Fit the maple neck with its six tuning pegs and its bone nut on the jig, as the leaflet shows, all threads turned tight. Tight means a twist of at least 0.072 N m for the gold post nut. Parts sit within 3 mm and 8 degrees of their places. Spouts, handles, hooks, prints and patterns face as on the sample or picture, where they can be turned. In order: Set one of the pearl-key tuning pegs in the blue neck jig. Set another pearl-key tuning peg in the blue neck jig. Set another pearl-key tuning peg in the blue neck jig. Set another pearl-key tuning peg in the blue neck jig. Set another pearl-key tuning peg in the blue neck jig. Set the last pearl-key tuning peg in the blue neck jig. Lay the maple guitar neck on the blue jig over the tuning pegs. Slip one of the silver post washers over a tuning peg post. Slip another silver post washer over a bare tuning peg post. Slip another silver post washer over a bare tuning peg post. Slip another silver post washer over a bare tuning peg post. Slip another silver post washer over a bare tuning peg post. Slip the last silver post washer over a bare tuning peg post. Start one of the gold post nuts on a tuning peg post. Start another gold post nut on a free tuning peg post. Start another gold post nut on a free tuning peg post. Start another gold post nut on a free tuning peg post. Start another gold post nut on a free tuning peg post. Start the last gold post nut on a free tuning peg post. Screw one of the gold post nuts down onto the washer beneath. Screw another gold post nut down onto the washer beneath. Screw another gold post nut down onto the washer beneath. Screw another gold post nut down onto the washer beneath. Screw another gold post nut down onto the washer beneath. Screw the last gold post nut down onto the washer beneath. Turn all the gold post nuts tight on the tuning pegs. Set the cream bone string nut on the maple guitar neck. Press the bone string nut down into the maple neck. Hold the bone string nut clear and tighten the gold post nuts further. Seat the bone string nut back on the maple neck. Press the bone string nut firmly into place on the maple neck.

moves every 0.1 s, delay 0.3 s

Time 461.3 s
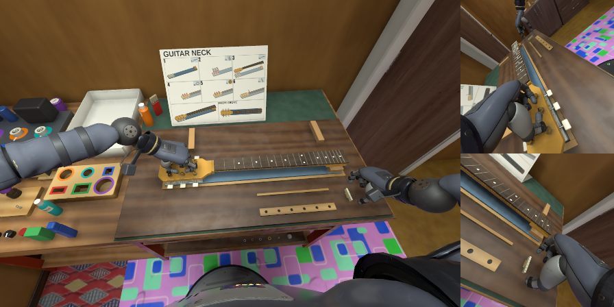C553 R602644318500600500495500600036t515511625i515582626m506543574r490540566l478539560e629525269 L461640336502600500401502512010t518471606i518436608m506457574r490460566l478460559e387570287 E491554

L499512499500504501500t500495500i501505500
L499507500500502500500
hold
Lt499503500i500505500
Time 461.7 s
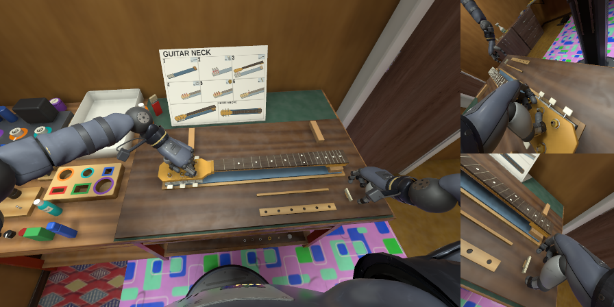C553 R602644318500600500495500600036t515511625i515582626m506543574r490540566l478539560e629525269 L461644335502600499410503543009t518470606i518436608m506457574r490460566l478460559e393573291 E491554

hold
Lt500503500i500505500
Lt501496498i501504498m500500499
Lt502486494i503511493m500500497r500500498l500500498
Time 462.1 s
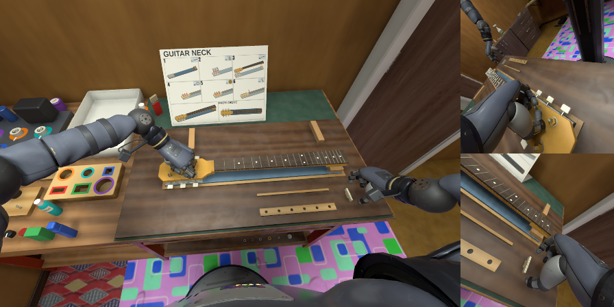C553 R602644318500600500495500600036t515511625i515582626m506543574r490540566l478539560e629525269 L461644335503600499411503545004t517469607i518442608m506457574r490460566l478460559e394573292 E491554

L499501500500503500500t502479488i504517486r500500497
L500501499500508500500t502479488i501519485m500500497r500500497l501500497
L500501499500515500500t503477487i499521485m500500497r500500497e511498509
L501501501500521500500i503522484m500500497r500500497l501499498
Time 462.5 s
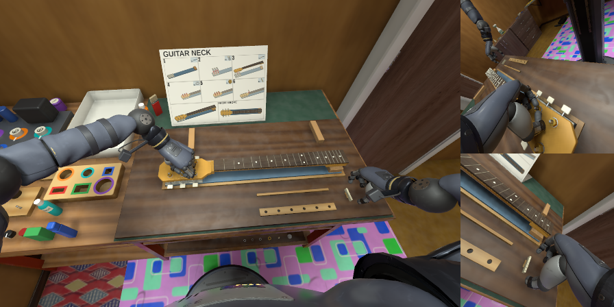C553 R602644318500600500495500600036t515511625i515582626m506543574r490540566l478539560e629525269 L461644335503600499411503545002t518467606i524444608m506457572r490460565l478460558e394573292 E491554

L502502501500524500500t505478485i504522483m500500497r500500497l500499498
L502502500500525500500m500500497r500500497l500500498
L501502500500526500500t503477485m500500497l500500498e523497515
L501502500500526500500m500500497r500499497l500499498
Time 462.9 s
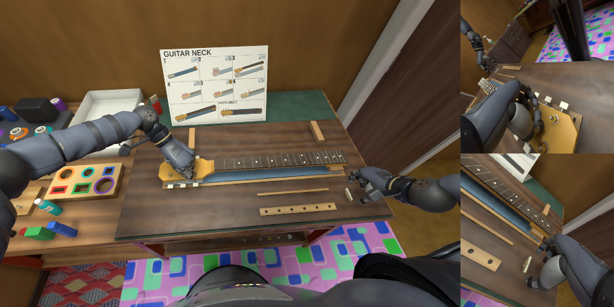C553 R602644318500600500495500600036t515511625i515582626m506543574r490540566l478539560e629525269 L461644335502600498424503565002t517466607i519443609m506457569r490460561l479460555e400573297 E491554

L501502500500522500500
L500502500500517500500m500499498l500499498
L500502500500511500500
Lm500499499r499499499
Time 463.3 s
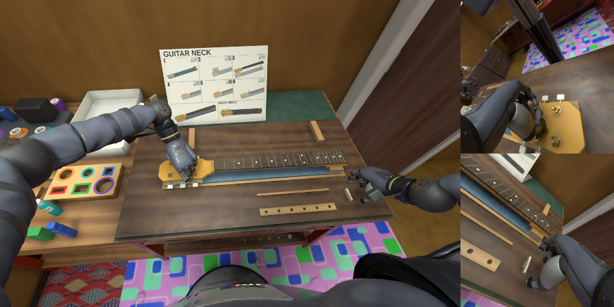C553 R602644318500600500495500600036t515511625i515582626m506543574r490540566l478539560e629526269 L461644335502600498452502588002t521467607i518443609m506457565r490459558l479459552e409572301 E491554

hold
hold
Lt499483490i504517488r500499500
Lt500495497i501506497r501500500
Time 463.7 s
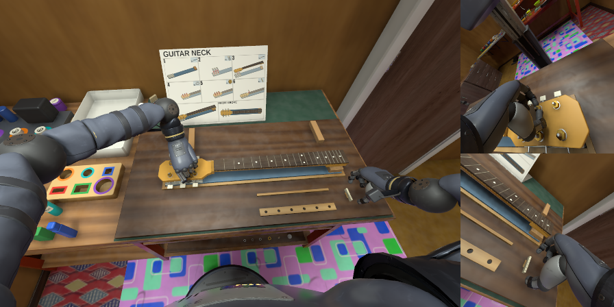C553 R602644318500600500495500600036t515511625i515582626m506543574r490540566l478539560e629526269 L461644335501600498463502593003t521467607i518443609m506455563r490458556l478458551e411572302 E491554

Lt500501500i500499500
Lt500503500i500498500r500501500
L500502500t500504500i500496500
Lt500505502i500495500m500500501l500500501
Lt498503500i499494499m500501505r500502503l500501501
Lt497500499i499497499m500500506r500501506l501502505
Lt497498499m500500506l500501504
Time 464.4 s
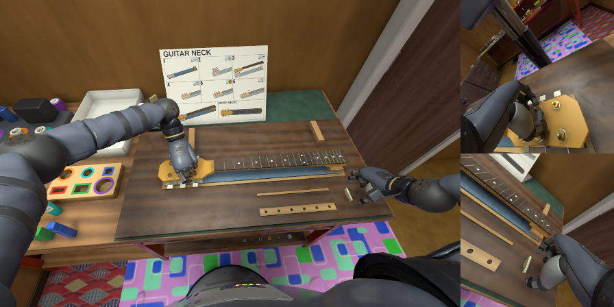C553 R602644318500600500495500600036t515511625i515582626m506543574r490540566l478539560e629525269 L461644335501600498463502593008t521470607i518440609m506455563r490459556l478458551e411572302 E491554

Lm500500506r500500503l500501503
L500500500t499499500r500500502l500500502
L501496500500499500500r500500502
L502493500500496500500m500500502r500500502l500500502
